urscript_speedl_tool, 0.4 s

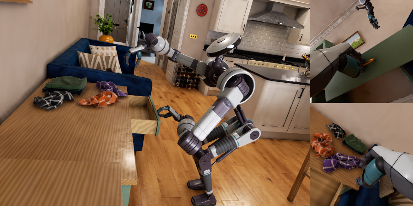R -127 389 1843, -9 100 -2, -98 -9 -16, 45, tips 21 25 153, 30 91 155, 6 91 154. L 134 712 1643, -92 35 -16, 35 93 7, 0, tips 23 -54 151, 36 -67 154, 6 -66 153. Base. Camera 1436, 5 35 93, 99 -15 0

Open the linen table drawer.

speedl(in_tool([0.000, 0.000, 0.000, 0.00, 0.00, 0.00]), a=5) # right
rq_move(158) # right
set_thumb([0.000, 0.000, 0.000]) # right
set_index([0.000, 0.000, 0.000]) # right
set_middle([0.000, 0.000, 0.000]) # right
speedl(in_tool([-0.001, 0.027, -0.073, 0.00, 0.00, 0.00]), a=5) # left
rq_move(255) # left
set_thumb([0.000, 0.000, 0.000]) # left
set_index([0.000, 0.000, 0.000]) # left
set_middle([0.000, 0.000, 0.000]) # left
set_base([0.000, 0.000, 0.000])
